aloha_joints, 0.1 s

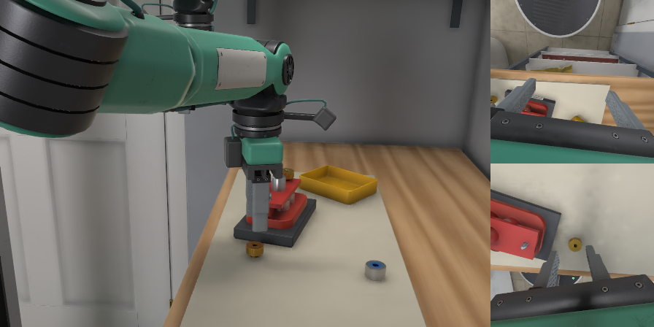R joints 65 31 -93 108 -116 82 58, 478 -80 71, 0 0 -100, 38 -93 0, 42. L joints 112 29 -136 144 73 -55 112, 313 150 182, 0 0 -100, 0 100 0, 110. Torso joints 728. Camera 621 -777 382, -21 93 -31, 97 23 1
[1.962, 0.511, -2.365, 2.516, 1.278, -0.953, 1.961, 1.00, 1.139, 0.535, -1.621, 1.890, -2.019, 1.438, 1.009, 0.39, 0.728]

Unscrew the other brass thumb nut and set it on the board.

[1.962, 0.511, -2.366, 2.516, 1.278, -0.953, 1.960, 1.00, 1.182, 0.475, -1.584, 1.892, -1.964, 1.503, 1.046, 0.39, 0.727]
